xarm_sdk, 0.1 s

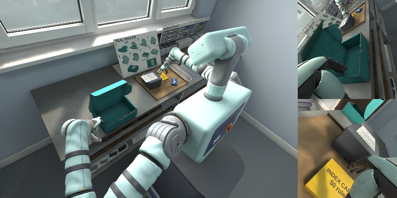R 581 -328 752, 0 0 -100, 7 100 0, 81, tips 12 -10 103, 18 89 104, 4 90 106. L 333 371 877, 0 0 -100, -64 77 0, 81, tips 13 11 103, 18 -89 104, 3 -89 105. Base. Camera -29 469 1537, 44 -50 -75, -63 -76 14
right.set_servo_cartesian([580.9, -327.6, 752.4, 179.9, -0.3, 175.8])
right.set_gripper_position(850)
right.move_thumb(12.4, -10.1, 103.2)
right.move_index(17.5, 89.2, 104.2)
right.move_middle(3.8, 89.8, 105.6)
left.set_servo_cartesian([333.1, 370.6, 877.0, -179.9, 0.0, -140.2])
left.set_gripper_position(850)
left.move_thumb(13.2, 10.8, 103.1)
left.move_index(17.5, -89.1, 104.2)
left.move_middle(3.2, -89.4, 104.8)
base.move(0.0, 0.0, 0.0)

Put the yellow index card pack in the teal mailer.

right.set_servo_cartesian([581.0, -328.2, 744.7, 180.0, -0.1, 175.7])
right.move_thumb(12.4, -10.2, 103.1)
right.move_middle(3.8, 90.0, 105.6)
left.set_servo_cartesian([333.2, 370.8, 876.8, -179.9, 0.0, -140.2])
left.move_thumb(13.2, 10.9, 103.6)
left.move_index(17.4, -89.1, 104.4)
left.move_middle(3.2, -89.2, 104.8)
base.move(-0.1, 0.2, 0.0)
